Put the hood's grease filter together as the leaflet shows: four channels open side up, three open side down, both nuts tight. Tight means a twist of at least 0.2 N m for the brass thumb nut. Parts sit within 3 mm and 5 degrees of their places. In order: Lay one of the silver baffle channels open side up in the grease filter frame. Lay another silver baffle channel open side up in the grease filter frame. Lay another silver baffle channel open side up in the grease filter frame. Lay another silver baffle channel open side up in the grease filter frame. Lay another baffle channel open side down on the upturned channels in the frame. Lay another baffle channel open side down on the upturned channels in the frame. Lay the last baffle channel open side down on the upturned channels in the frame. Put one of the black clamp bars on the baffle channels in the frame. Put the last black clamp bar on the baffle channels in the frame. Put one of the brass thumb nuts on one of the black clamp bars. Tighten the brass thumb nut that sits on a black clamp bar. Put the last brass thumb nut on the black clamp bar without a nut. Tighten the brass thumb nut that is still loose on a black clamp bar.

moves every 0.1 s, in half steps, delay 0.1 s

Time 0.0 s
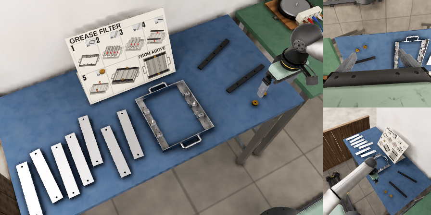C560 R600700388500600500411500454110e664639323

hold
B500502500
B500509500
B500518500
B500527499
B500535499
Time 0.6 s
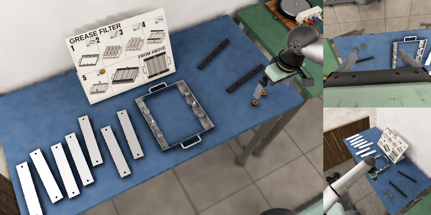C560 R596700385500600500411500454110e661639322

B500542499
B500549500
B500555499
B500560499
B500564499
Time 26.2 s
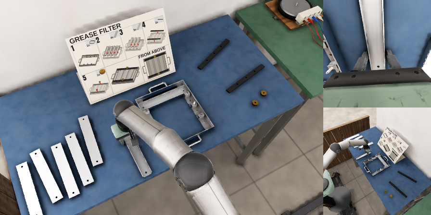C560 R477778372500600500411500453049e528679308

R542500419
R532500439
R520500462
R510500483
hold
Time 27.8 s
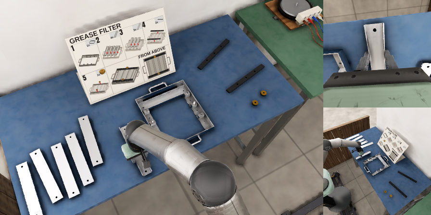C560 R488772354500600500410500456039e535662296

R526456564500556500500
R535482587500572500500
R539496593500576500500
R539500593500578500500
R539502595500578500500
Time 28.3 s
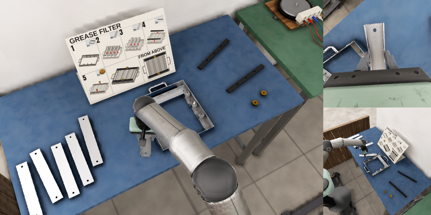C560 R495762371500600499400500508039e536665300

R539502595502576500500
R539502593502576500500
R537506587502572500500
R531510575502562500500
R524510556500548500500
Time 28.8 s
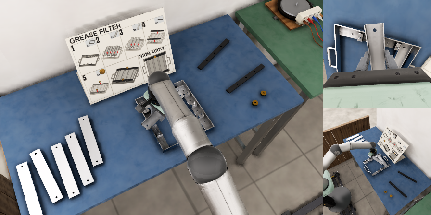C560 R506763396500600499431500573039e535680314

R515508535500530500500
R508506519502516500500
R503504510502508500500
R503502506
hold
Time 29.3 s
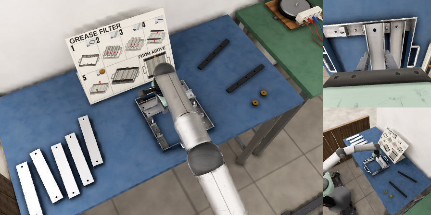C560 R510765406500600500453500589039e536690321

hold
hold
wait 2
R500512500
R498528498500502498500
R498536498
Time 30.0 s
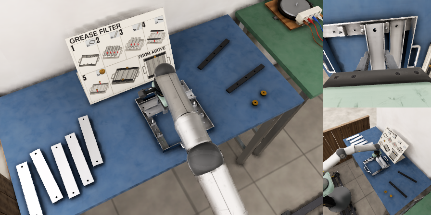C560 R510767406500600500454500589039e536690321

R500536500
R502528500
R500520500
R498514500
R500514500
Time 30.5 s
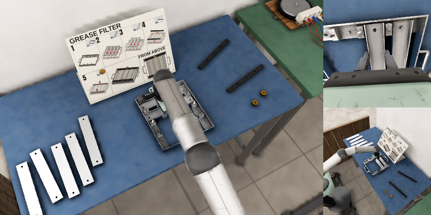C560 R510775406501600500454501589039e535694322

R500510500
hold
hold
R500500500500500500514
R500500500500500500508
hold
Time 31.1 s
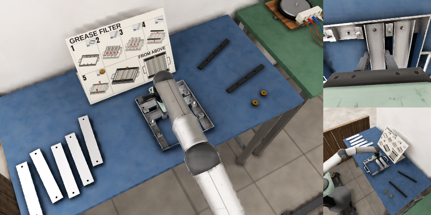C560 R510776406500600500454500589050e535694322

hold
R500492500
R500476500
R496452496500496500500
R487428489500492500500
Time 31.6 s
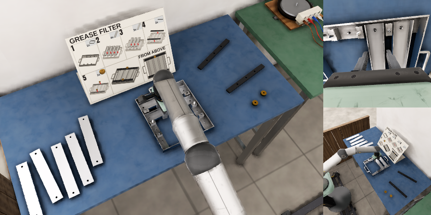C560 R510774406500600500454500589047e535694322

R467436471500478500503
R441468450500458500500
R423494433500446500496
R419500430500444500500
R419498430500444500500
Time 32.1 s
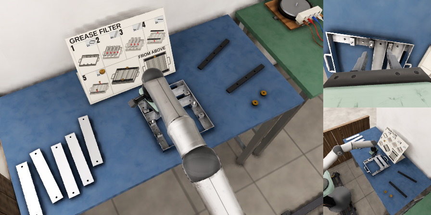C560 R498762396500600500431500572046e532683314

R419500430500444500500
R419500430500444500500
R419500430498444500500
R419500430498444500500
R419500430500442500500
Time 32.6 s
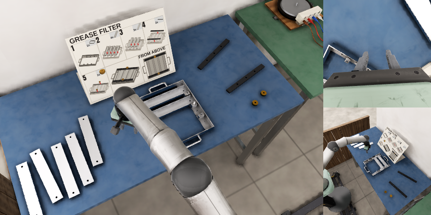C560 R475762376500600500403500526046e524678304

R419500430500444500500
R419502432500444500500
R426514437500450500500
R436530444500460500500
R456538460498474500500
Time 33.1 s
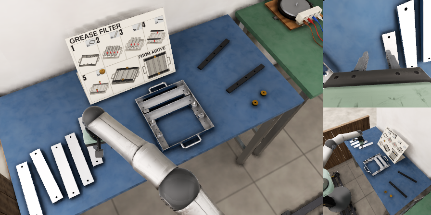C560 R453763357500600500404500473046e516680298

R476532478500488500500
R489522491
R496512496
R498506500
R500502500
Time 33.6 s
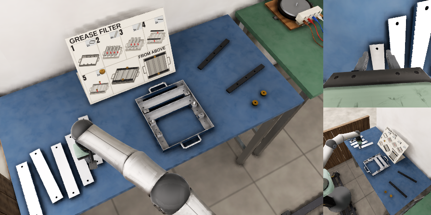C560 R446771351500600500408501462046e512684296

hold
hold
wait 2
R500510500
R500522498
R500528498
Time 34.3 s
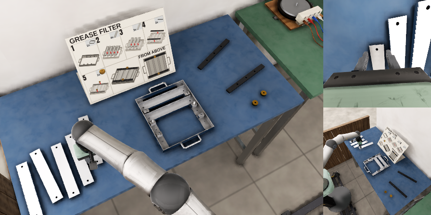C560 R446773351500600500407500462046e512684296

R500526500
R502518500
R500508500500498500493
R500502500
R500498500
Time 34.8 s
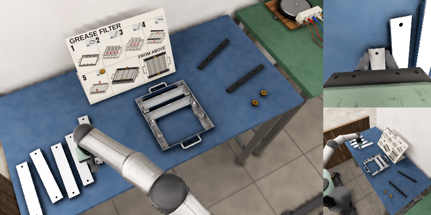C560 R446777351500600500408500461040e511686297

R500486502500500502500
R498466504504500504500
R495434511517500506500
R492410517529500511500
R490396523536500515500
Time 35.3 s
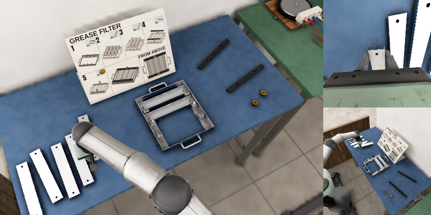C560 R445767353496600509408500461040e513681294

R490392525536500517500
R490394523536500515500
R492400521533500513500
R491424515525500512500
R495452511517502508500
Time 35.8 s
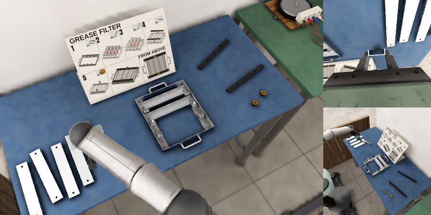C560 R443739359483590539408500461040e519663281

R499478506
R500494500504500500500
hold
R500500500
R500496502498500500497
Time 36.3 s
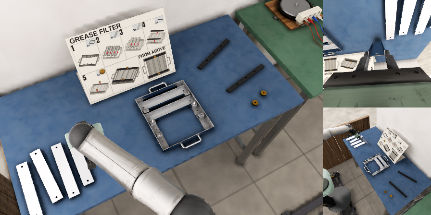C560 R443735360482587545408500462040e521660277

R500484500492500497508
R502470498485500493500
R508452497471500489500
R523440492458498482500
R555458483452496479500
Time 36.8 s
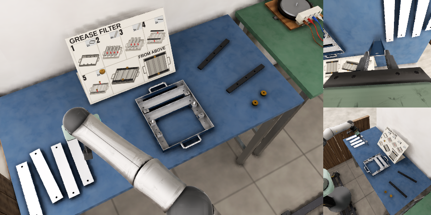C560 R444726359488595529408500462040e521663283

R582484472450494479500
R599498466448494477500
R605504464447492475500
R605506466447492475500
R596510475451494475500
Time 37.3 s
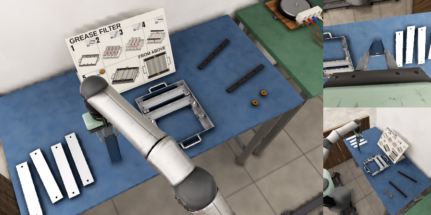C560 R468723351509598482410500456040e525669295

R551532511470496485500
R501558550494498497500
R469568575513498507500
R460568582525500512500
R458572581532500515500
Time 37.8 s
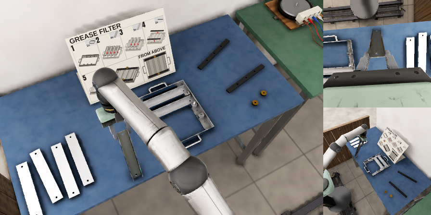C560 R473735361515595472412500453040e524683308

R459580574530500517500
R464586564525500514500
R471590555521500510500
R476590543517500508500
R481588532513500509500
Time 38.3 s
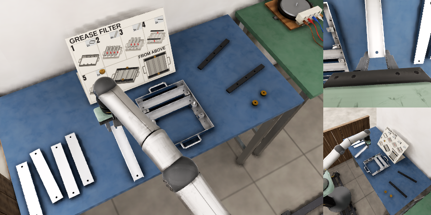C560 R464758378504600493412500453040e520696312

R486580521511500505500
R491568515506500503500
R495546507504500504500
R498530504
R498518500
